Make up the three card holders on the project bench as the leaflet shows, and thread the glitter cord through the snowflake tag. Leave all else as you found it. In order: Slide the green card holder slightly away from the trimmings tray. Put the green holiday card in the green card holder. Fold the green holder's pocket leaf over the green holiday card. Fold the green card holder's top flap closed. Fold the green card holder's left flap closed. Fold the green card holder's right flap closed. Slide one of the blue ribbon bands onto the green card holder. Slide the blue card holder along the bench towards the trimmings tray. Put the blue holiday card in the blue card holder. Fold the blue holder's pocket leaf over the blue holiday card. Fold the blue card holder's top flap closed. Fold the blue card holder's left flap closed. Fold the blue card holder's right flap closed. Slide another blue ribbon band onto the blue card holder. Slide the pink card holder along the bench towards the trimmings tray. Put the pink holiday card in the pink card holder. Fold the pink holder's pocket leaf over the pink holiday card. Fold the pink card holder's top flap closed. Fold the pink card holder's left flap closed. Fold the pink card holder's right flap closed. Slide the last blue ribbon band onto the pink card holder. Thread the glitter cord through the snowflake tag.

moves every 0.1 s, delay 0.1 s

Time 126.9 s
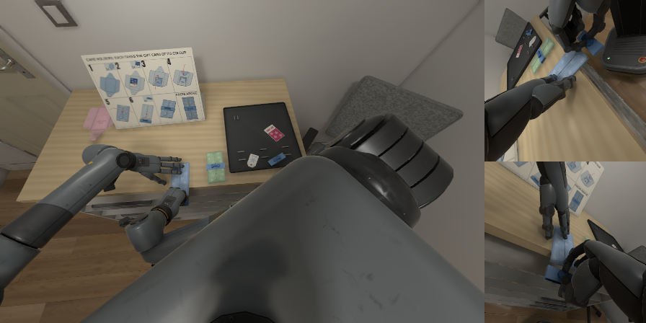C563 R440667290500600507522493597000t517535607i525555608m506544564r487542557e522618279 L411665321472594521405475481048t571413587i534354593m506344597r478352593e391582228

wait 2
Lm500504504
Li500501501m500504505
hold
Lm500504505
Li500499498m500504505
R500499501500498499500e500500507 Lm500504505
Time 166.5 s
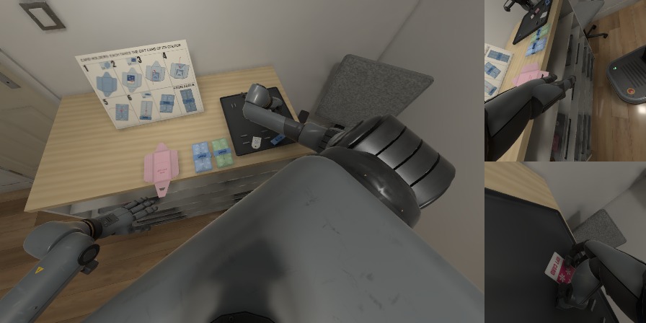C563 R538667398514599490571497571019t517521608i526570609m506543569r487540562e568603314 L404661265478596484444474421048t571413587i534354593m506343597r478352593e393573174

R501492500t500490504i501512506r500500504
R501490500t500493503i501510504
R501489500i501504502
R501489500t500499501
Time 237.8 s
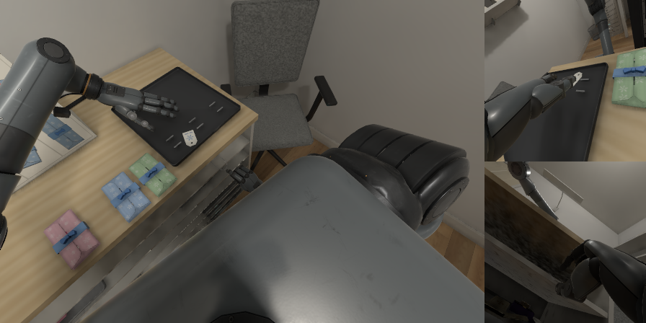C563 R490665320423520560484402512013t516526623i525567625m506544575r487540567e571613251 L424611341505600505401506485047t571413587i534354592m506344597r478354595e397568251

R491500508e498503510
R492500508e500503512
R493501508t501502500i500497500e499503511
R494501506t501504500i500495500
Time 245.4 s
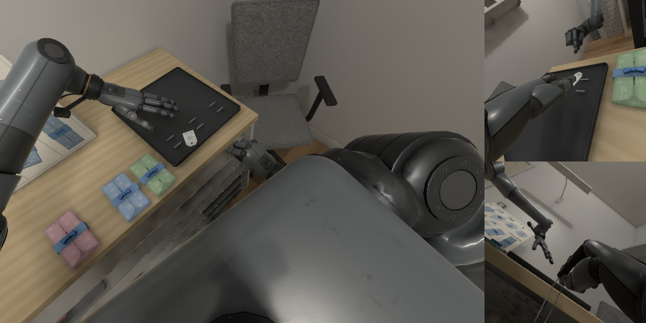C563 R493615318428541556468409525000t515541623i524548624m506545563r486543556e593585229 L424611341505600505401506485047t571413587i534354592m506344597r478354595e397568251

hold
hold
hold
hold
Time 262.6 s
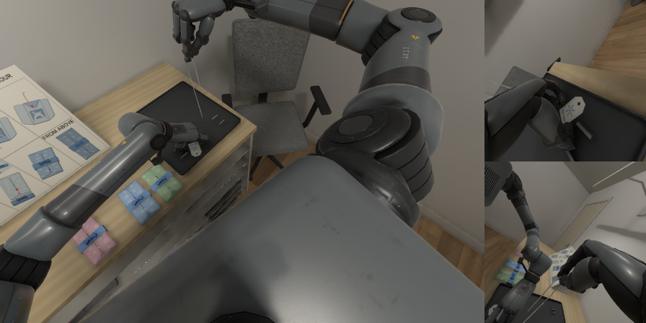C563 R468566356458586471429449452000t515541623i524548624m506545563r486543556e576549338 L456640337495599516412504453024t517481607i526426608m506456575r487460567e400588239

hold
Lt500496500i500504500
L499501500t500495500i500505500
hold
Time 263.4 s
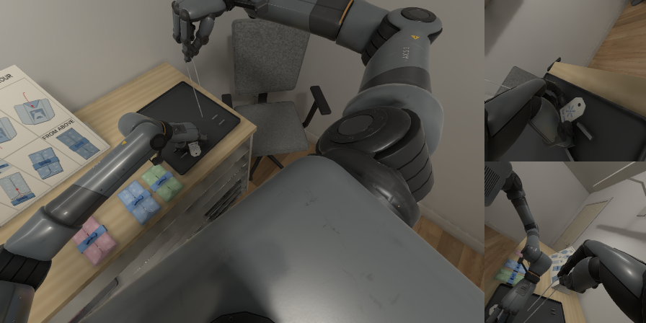C563 R468566356458586472429449451000t515541623i524548624m506545563r486543556e576549338 L456640337496598517412504453019t517478607i526430609m506456575r487460567e400588239

Li500503499
Li500504499m500500497r500500497
Lt501496499i500505499m500500497r500500497
Lm500500497r500500497
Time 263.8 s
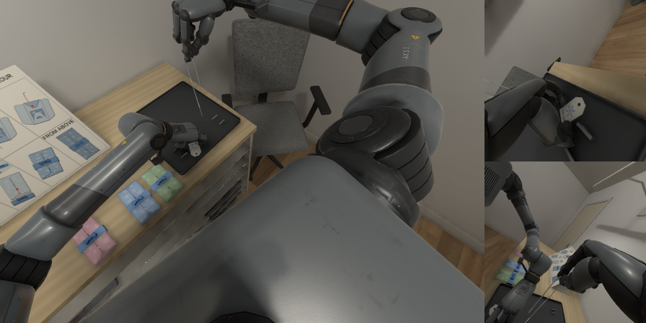C563 R468566356458586472429449451000t515541623i524548624m506545563r486543556e576549338 L456640337495598517412504453018t517478607i526430608m506456572r487460563e400588239

hold
Lm500500497r500500497
hold
L499501500
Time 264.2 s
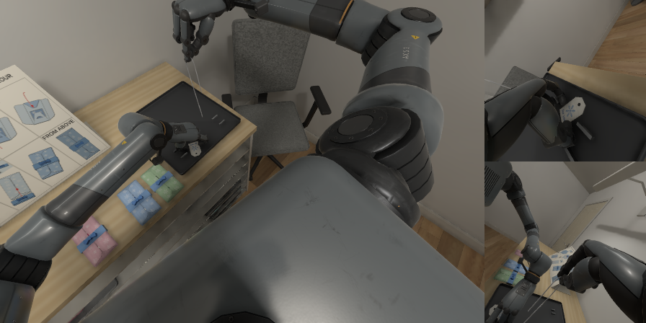C563 R468566356458586472429449451000t515541623i524548624m506545563r486543556e576549338 L456640337496598517412504453018t517478607i526430609m506456568r487460560e400588239

L499499500m500500497r500499498
L500495500
L499490501500498500500
L495486504500494500500m500499498r500499499
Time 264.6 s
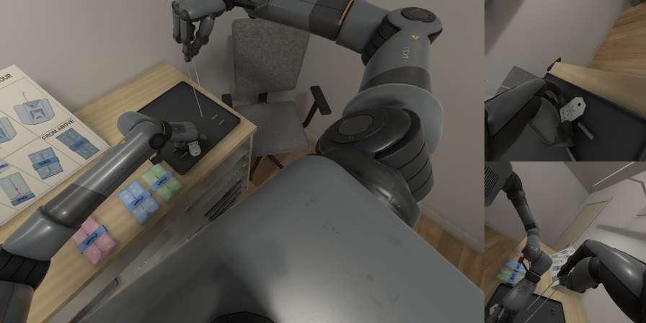C563 R468566356458586471429449452000t515541623i524548624m506545563r486543556e576549338 L455639337495599516412504453018t517478607i526430609m506456565r487459558e400587239

L492485508500489501500
L489487513500482501500
L490489518500475501500
L494492519500472501500
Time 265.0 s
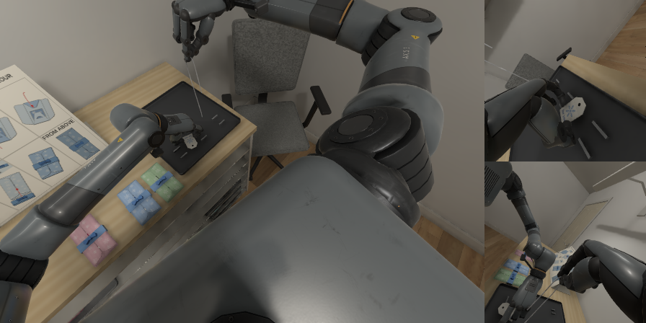C563 R468566356458586472429449451000t515541623i524548624m506545563r486543556e576549338 L451633342491599515424503435019t517478607i526430609m506455564r487458557e400587239

L499495519499471501500
L504497519499470500500
L508497519501471500500
L510496518502472500500
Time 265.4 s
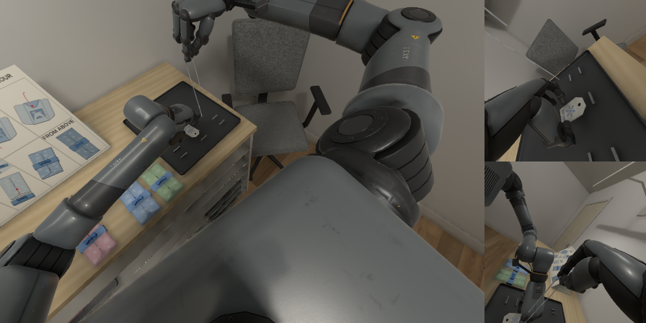C563 R468566356458586472429449451000t515541623i524548624m506545563r486543556e576549338 L451631350485599508460501409019t517478607i526430609m506455563r487458557e407591244

L510496516502476500500
L508497512502483500500
L504498507501489500500
hold
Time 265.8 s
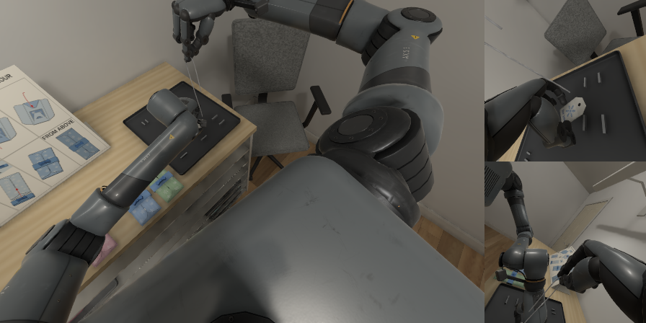C563 R468566356458586472429449451000t515541623i524548624m506545563r486543556e575549338 L454629356484599505490503401019t517478607i526430609m506455563r487458557e417595250

L500500500
hold
hold
hold
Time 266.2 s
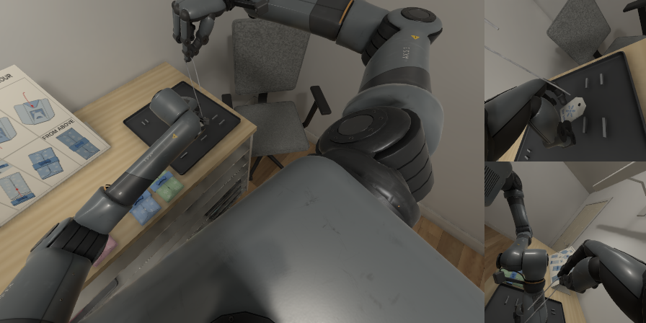C563 R468566356458586472429449451000t515541623i524548624m506545563r486543556e576549338 L455629357484599505493503400019t517478607i526430609m506455563r487458557e418595251

hold
hold
hold
hold
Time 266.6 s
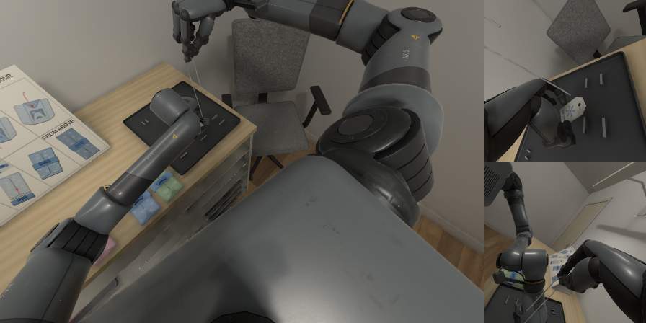C563 R468566356458586472429449452000t515541623i524548624m506545563r486543556e576549338 L455629356484599505492503400019t517478607i526430609m506455563r487458557e418595251

hold
hold
hold
hold
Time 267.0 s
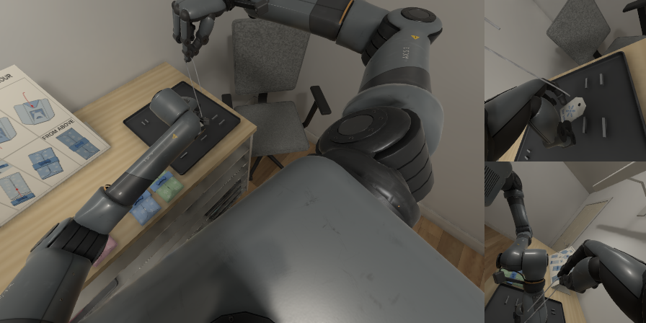C563 R468566356458586472429449452000t515541623i524548624m506545563r486543556e576549338 L455629356484599505492503400019t517478607i526430609m506455563r487458557e418595251

hold
hold
hold
hold
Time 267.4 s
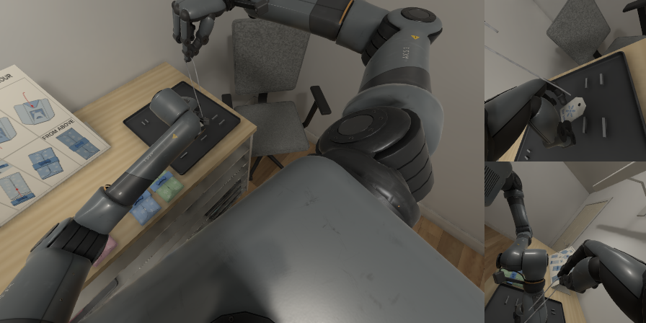C563 R468566356458586472429449452000t515541623i524548624m506545563r486543556e576549338 L455629356484599505492503400019t517478607i526430609m506455563r487458557e418595251

hold
hold
hold
hold
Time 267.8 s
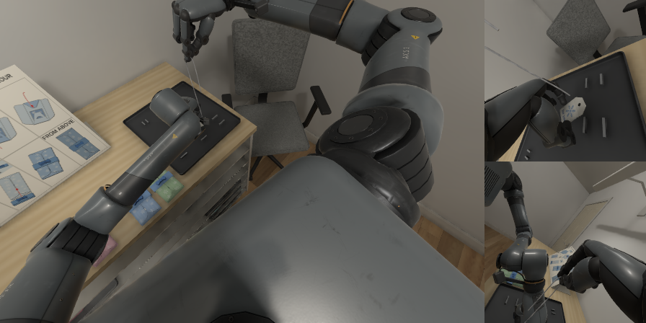C563 R468566356458586472429449452000t515541623i524548624m506545563r486543556e576549338 L455629356484599505492503400019t517478607i526430609m506455563r487458557e418595251

hold
hold
hold
hold
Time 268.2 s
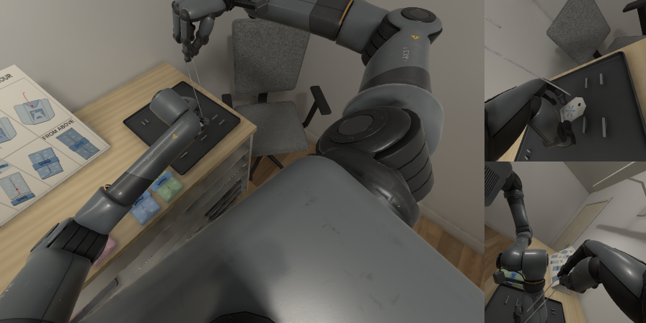C563 R468566356458586472429449452000t515541623i524548624m506545563r486543556e576549338 L455629356484599505492503400019t517478607i526430609m506455563r487458557e418595251

hold
hold
L500499501
L501497502
L501495502
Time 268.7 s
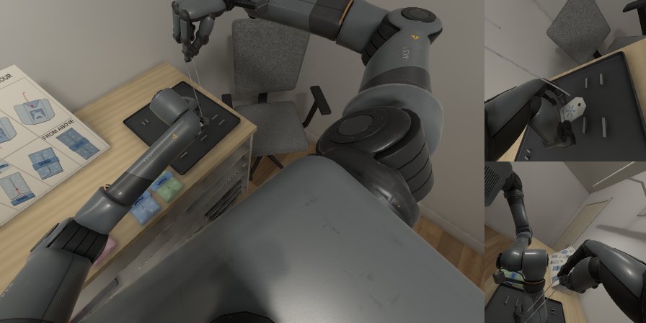C563 R468566356458586472429449452000t515541623i524548624m506545563r486543556e576549338 L455629357484599505492503400019t517478607i526430609m506455563r487458557e418595251

L502493503
L502493503
L501493503
L501493503
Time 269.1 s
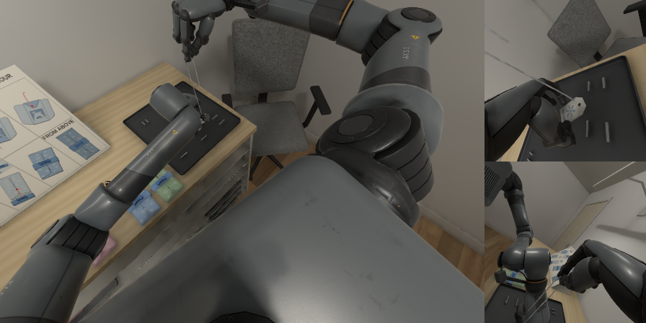C563 R468566356458586472429449452000t515541623i524548624m506545563r486543556e576549338 L455627358484599505492503400019t517478607i526430609m506455563r487458557e419593253

L501493503
L501494501e497494503
L501495499e494493503
L501496498e493493502
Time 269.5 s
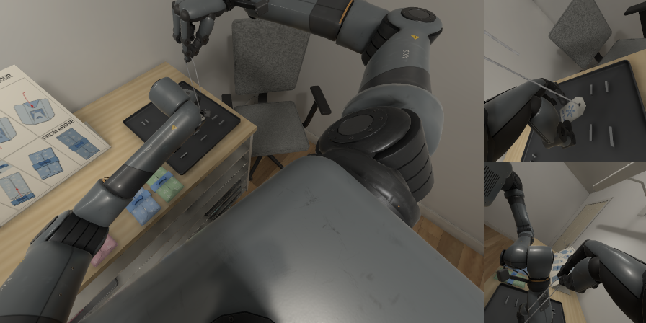C563 R468566356458586472429449452000t515541623i524548624m506545563r486543556e576549338 L456624359484599505492503400019t517478607i526430609m506455563r487458557e419592255

L502496498e494494501
L502496497e496496500
L501497497
L500496498
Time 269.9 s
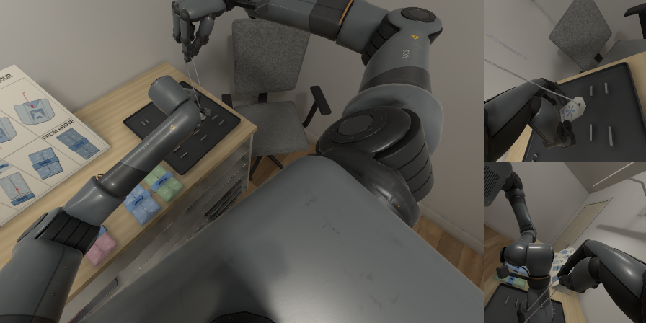C563 R468566356458586472429449451000t515541623i524548624m506545563r486543556e576549338 L456622358483598505492504400019t517478607i526430609m506455563r487458557e416589255

L500494499
L500492500
L500491500
L501491500
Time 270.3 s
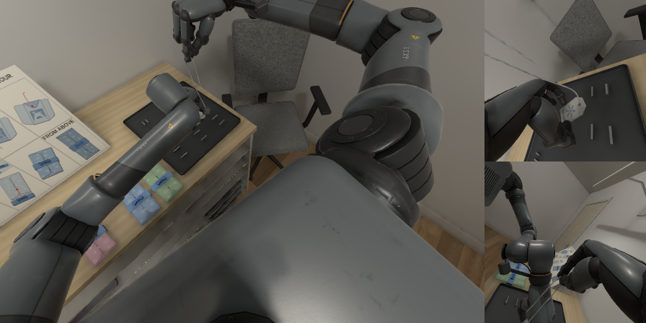C563 R468566356458586472429449452000t515541623i524548624m506545563r486543556e576549338 L456620358484599505492503400019t517478607i526430609m506455563r487458557e416589255

L500493500
hold
hold
hold
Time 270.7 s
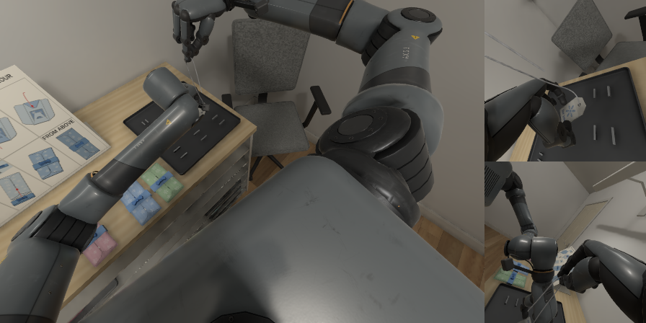C563 R468566356458586472429449452000t515541623i524548624m506545563r486543556e576549338 L456617358484599505492503400019t517478607i526430609m506455563r487458557e416588256

hold
hold
hold
hold
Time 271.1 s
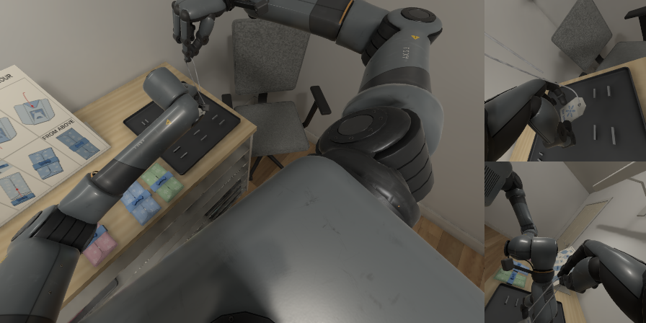C563 R468566356458586472429449452000t515541623i524548624m506545563r486543556e576549338 L456617358483599505492503400019t517478607i526430609m506455563r487458557e416588256

hold
hold
hold
hold
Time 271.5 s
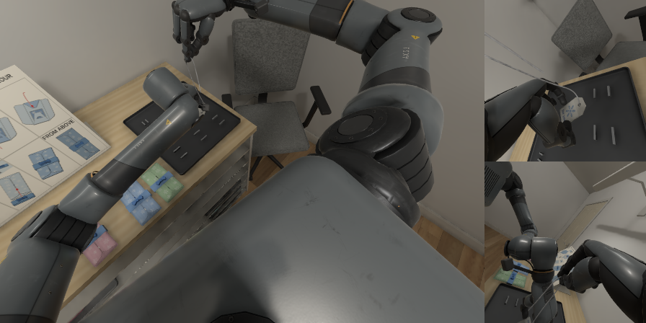C563 R468566356458586472429449452000t515541623i524548624m506545563r486543556e576549338 L456617358484599505492503400019t517478607i526430609m506455563r487458557e416588256

hold
hold
hold
hold
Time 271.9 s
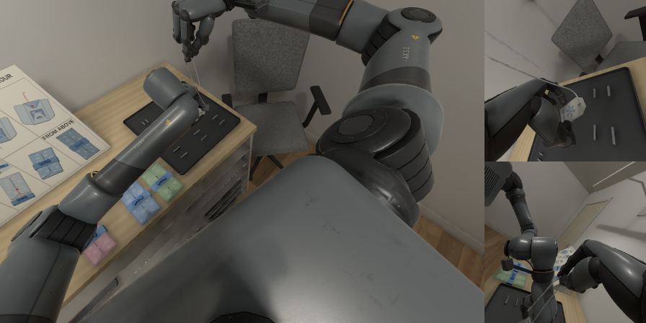C563 R468566356458586472429449452000t515541623i524548624m506545563r486543556e576549338 L456617358484599505492503400019t517478607i526430609m506455563r487458557e416588256

hold
L500501500
L500502500
L500504499
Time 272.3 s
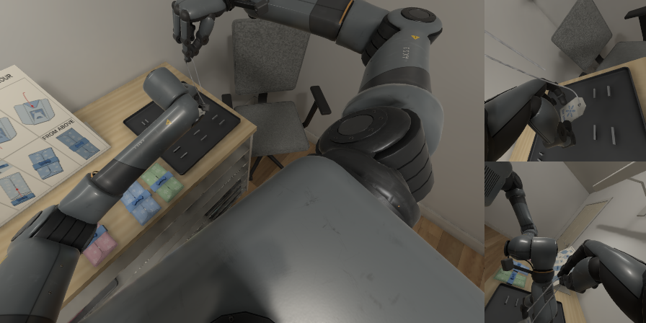C563 R468566356458586472429449452000t515541623i524548624m506545563r486543556e576549338 L456617358484599505492503400019t517478607i526430609m506455563r487458557e416588256

L500505499
L500506500
L500506500
L500505500
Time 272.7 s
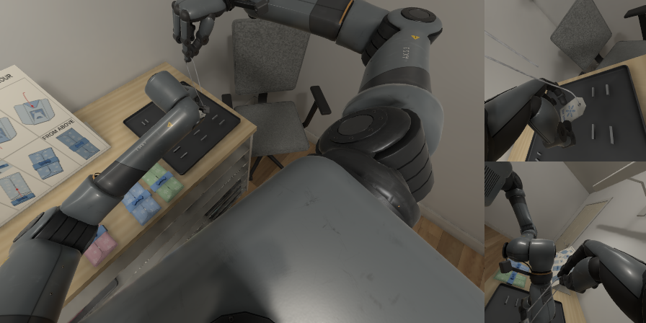C563 R468566356458586472429449452000t515541623i524548624m506545563r486543556e576549338 L457619358484599505492503400019t517478607i526430609m506455563r487458557e416589255

L500503500
hold
hold
hold
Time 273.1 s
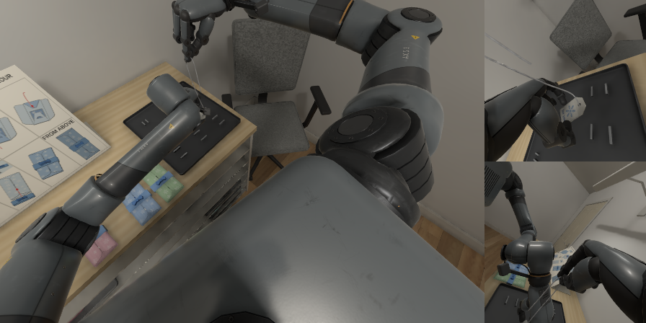C563 R468566356458586472429449452000t515541623i524548624m506545563r486543556e576549338 L457621358483599505492503400019t517478607i526430609m506455563r487458557e416589255

hold
hold
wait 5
Lt501497500i500506498r500499499
hold
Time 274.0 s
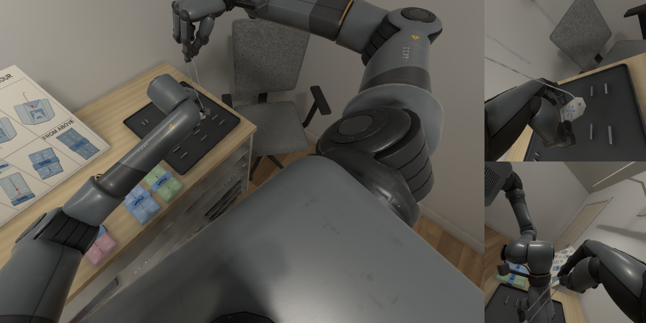C563 R468566356458586472429449452000t515541623i524548624m506545563r486543556e576549338 L457621358484599505492503400019t517478607i526430609m506455563r487458557e416589255

hold
L500501500
L500502500
L500504499
